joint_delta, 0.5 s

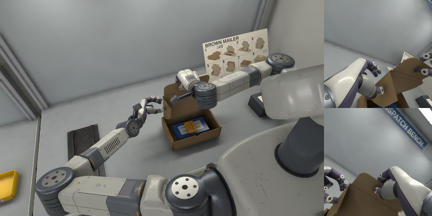R joints 87 15 -88 115 18 -101 92, 557 41 277, 54 0 -84, 84 0 54, 0, tips 15 42 124, 23 55 125, 6 55 126, -10 43 56, -22 42 50. L joints 70 63 -94 108 110 4 41, 569 128 179, 9 -94 -34, -100 -9 -3, 34, tips 13 -23 124, 24 -73 126, 6 -71 125, -10 -40 66, -21 -39 60. Torso joints 672. Base. Camera -62 303 868, 65 -18 -74, -33 -94 -5

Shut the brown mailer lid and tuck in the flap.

R494497448522409481536500t503521491i498488495m499486492r500499500l501499500 L587459395494551542485489t502499500i500511500m500510500r500500499l500500500 T499 B500500500
